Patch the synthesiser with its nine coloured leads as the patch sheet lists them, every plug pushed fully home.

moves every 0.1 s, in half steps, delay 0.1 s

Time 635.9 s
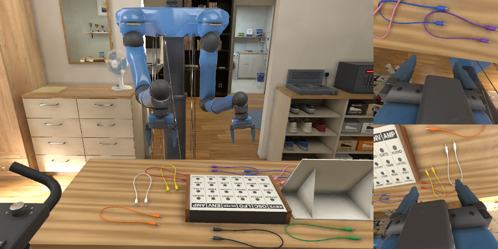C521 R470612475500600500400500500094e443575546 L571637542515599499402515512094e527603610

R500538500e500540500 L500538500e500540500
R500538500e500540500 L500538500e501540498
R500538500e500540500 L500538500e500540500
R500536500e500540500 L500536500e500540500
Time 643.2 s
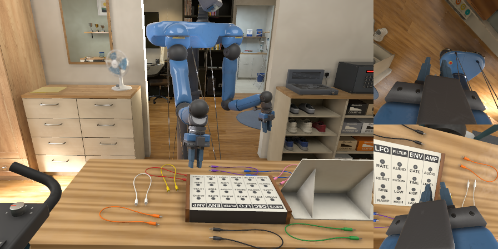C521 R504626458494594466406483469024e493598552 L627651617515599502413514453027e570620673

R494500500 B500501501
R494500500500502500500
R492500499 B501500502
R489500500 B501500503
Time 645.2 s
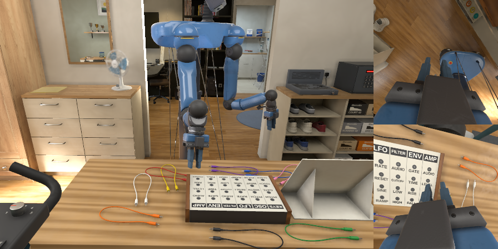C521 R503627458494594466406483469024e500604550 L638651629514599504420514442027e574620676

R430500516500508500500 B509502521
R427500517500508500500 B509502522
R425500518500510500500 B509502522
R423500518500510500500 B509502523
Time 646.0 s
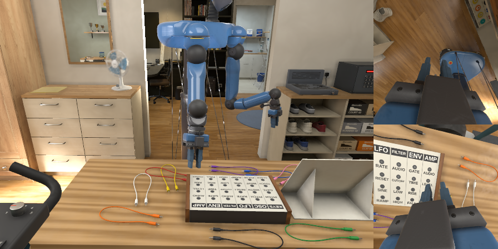C521 R503627458494594466406483469024e508608549 L648651640514599506429514431027e577620678

R420500519500510500500 B510502524
R417500520500510500500 B510502524
R417498522500510500500 B510502525
R417498520500510500500 B510502524
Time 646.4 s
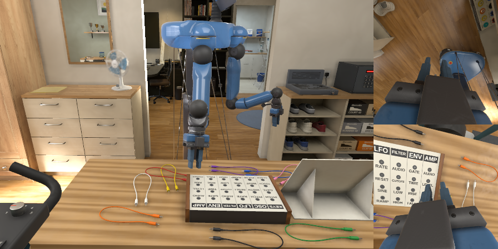C521 R503627458494594466406483469024e514609548 L652651647513599507434514426027e579620680

R417500520499510502500 B510502524
R419500521499510502500 B510503524
R422500519500508500500 B510503524
R422500519502510501500 B510502524
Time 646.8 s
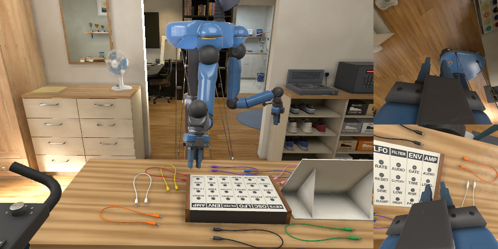C521 R504627458494594466406483469024e519610547 L656651655512599508440514421027e580620681

R422500519502510501500 B510502523
R423500518500510500500 B509502522
R425500518500508500500 B509502522
R428498520500508500500 B509502522
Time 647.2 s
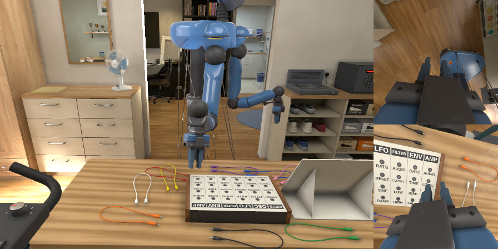C521 R504627458494594467406483469024e524610546 L659651662512599509446514417027e582620683

R429498518499508502500 B509502521
R432500517499508502500 B508502520
R436500516500508500500 B508501519
R439498515500508500500 B508501519
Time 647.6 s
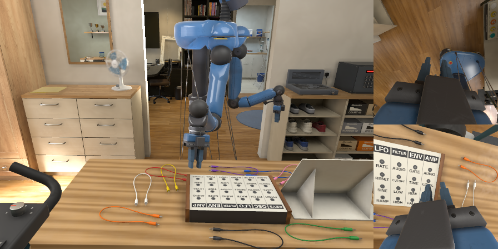C521 R504627458494594466407483469024e529610545 L662651669511599510451514414027e583620685

R439498513500508500500 B507502518
R444500511500508500500 B507502517
R448498512500506500500 B506501515
R450498513500506500500 B506501514
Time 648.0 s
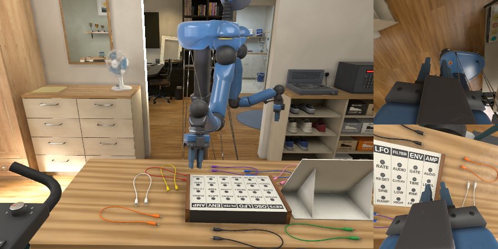C521 R504627458494594466406483469024e533609544 L663651674511599511456514411027e584620686

R453500510500506500500 B506501513
R458500510499506502500 B506501513
R462500509 B505501512
R467500509502504501500 B504501510
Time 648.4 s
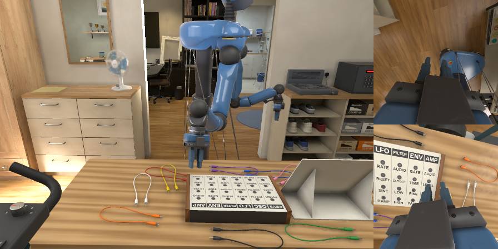C521 R504626458494594466406483469024e536608543 L664651679510599511460514410027e585620687

R469498508 B503501509
R474500505500504500500 B503501508
R477500504 B503501506
R481500504 B502500505
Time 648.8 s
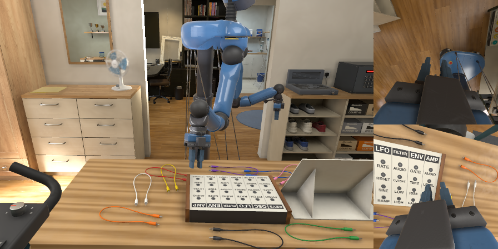C521 R505627458494594467406483469024e538608542 L665651682510599511462514408027e585620688

R489500502 B501500504
R493500502500502500500
B501500501
R497498501
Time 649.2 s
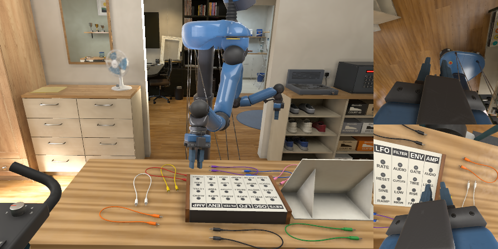C521 R505627458494594467407483469024e538607542 L665651683510599511463514408027e585620688

hold
hold
hold
R510494491498512493500
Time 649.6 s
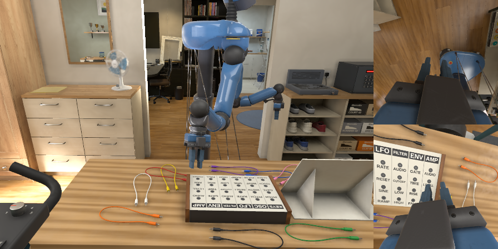C521 R505626458494594467406483469024e539607542 L665651683510599511464514408027e585620688

R523486479497528486500
R541476466496546477500
R558466456497560469500
R568460451497570463500
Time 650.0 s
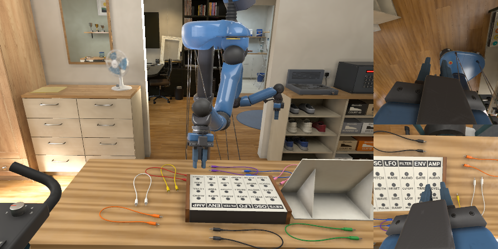C521 R510624453497594466401493489024e539606539 L665651683510599511464514408027e585620688

R572458451498574461500
R574458451500574460500
R575458454505574459500
R575458456507576460500
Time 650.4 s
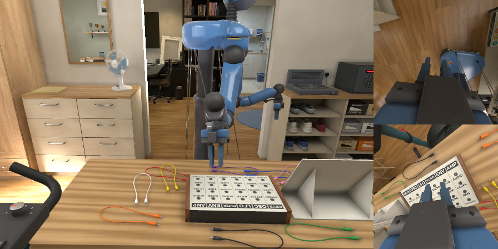C521 R525615442505593464412521542024e542600529 L665651683510599511464514408027e585620688

R574458453507576460500
R574460453509574459500
R575458454511574459500
R575458454515574461500
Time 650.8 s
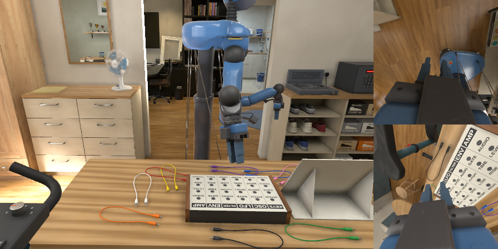C521 R542606432513593465458537583024e547593520 L665651683510599511464514408027e585620688

R575458454518574460500
R575456456518574460500
R576456458519574462500
R574456464522570465500
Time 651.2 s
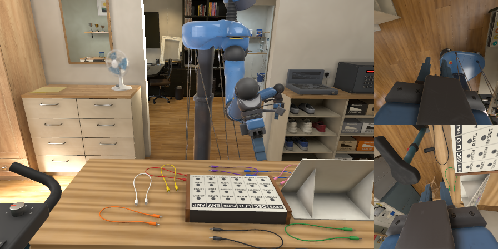C521 R559596422522592467520528594024e552582510 L665651683510599511464514408027e585620688

R572458469521564467500
R555466478518550475500
R535478488513534483500
R517488496505518491500
